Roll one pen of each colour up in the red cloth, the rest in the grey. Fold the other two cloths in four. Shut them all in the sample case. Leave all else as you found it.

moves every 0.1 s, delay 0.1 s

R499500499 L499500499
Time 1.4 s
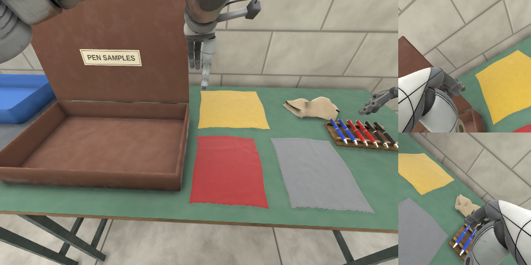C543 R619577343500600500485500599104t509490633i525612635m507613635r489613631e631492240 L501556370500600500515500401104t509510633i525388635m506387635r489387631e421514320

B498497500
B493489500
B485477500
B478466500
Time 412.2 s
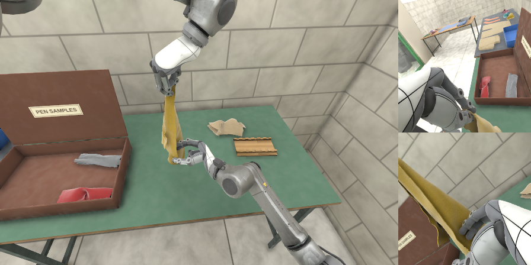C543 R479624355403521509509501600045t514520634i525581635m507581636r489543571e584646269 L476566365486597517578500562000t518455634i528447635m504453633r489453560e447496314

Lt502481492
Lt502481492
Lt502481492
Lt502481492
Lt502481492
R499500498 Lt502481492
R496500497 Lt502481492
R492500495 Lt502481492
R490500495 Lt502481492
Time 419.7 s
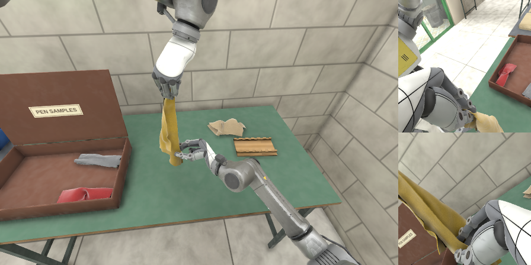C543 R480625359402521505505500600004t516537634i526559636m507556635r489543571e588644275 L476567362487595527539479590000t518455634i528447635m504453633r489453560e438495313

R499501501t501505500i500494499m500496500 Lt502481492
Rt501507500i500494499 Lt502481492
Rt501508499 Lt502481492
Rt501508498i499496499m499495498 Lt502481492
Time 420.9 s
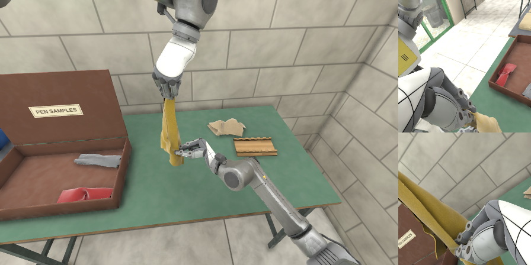C543 R479625359402521505506500600000t517541635i527551635m503551635r489543565e588643276 L476567362487595527539479590000t518455634i528447635m504453634r489453560e439495313

Rt503524491r500501497 Lt502481492
Rt503524491 Lt502481492
Rt503524491r500501498 Lt502481492
Rt503524491 Lt502481492
Rt503524491r500502499 Lt502481492
Rt503524491 Lt502481492
Rt503524491 Lt502481492
Rt503524491 Lt502481492
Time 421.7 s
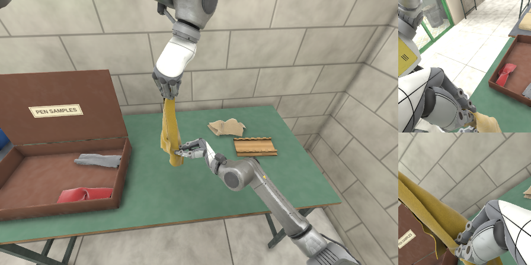C543 R479625359402521505506500600000t517541635i527551635m503551635r489547560e588643276 L476567362487595527539479590000t518455634i528447635m504453634r489453560e439496313

R501500499t503524491 L499500498500500499500t502481492
R506499499500500496500t503524491 L497501497500499496500t502481492
R513497499500499492500t503524491 L494502496499498493500t502481492
R520495499501498489500t503524491 L490504495498497490500t502481492
R525493498501498487500t503524491 L488505494498497487500t502481492
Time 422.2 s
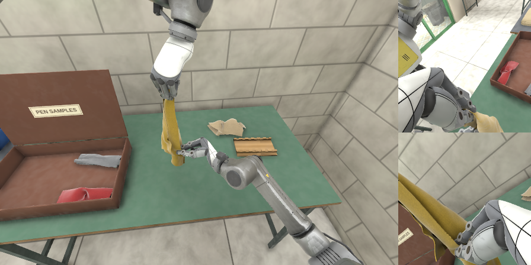C543 R482625359404526505505500600000t517541635i527551635m503551635r489547560e590642277 L475568361492596527536478591000t518455634i528447635m504453634r489453560e435496313

R526492498500498485500t503524491 L488506493498497486500t502481492
R525491499500497485500t503524491 L488507493498497486500t502481492
R525489499500497485500t503524491 L489508493498497486500t502481492
R525489499500497485500t503524491 L490509493498496486500t502481492
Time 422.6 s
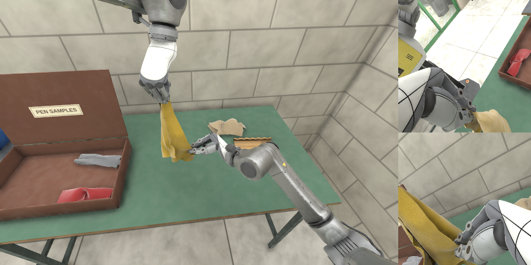C543 R493622359411545502502498600000t517541635i527551635m503551635r489547560e601636283 L471570359509596525528474592000t518455634i528447635m504453633r489453560e420498312

R523488499501497485500t503524491e521477519 L491510493497496486500t502481492
R522487498501497485500t503524491 L491512493497497485500t502481492
R522486498500497485500t503524491 L492513494498497485500t502481492
R521485498500497485500t503523491 L493514494498497486500t502481492
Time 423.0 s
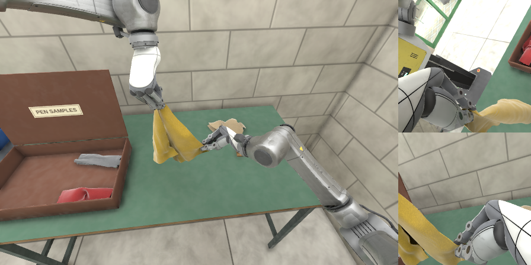C543 R504618360422563500498497600000t517541635i527551635m503551635r489547560e610626291 L469574356528593523517472594000t518455634i528446635m504453633r489453560e406503309

R520485499500498485500t503523491 L494515493498497486500t502481492e473517494
R518484499500498485500t503523491 L495516493498496486500t502481492
R517483498500497485500t503523491 L496516493498496486500t502481492
R516482498500497485500t503523491 L498518494498497485500t502482492
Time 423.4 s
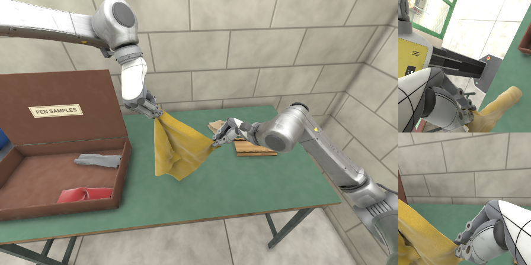C543 R514612359438578499494497600000t517541635i527551635m503551635r489547560e617613300 L467580354545586523506471596000t518454634i528446635m504453633r489453560e394510306

R515482498500497485500t503523491 L499519494498497485500t502482492
R514481498500497485500t503523491e502471522 L500519494497497486500t502482492
R512481498500498485500t503523491 L501519494497497486500t502481492
R510481497500498486500t503523491 L503520494498497486500t502481492
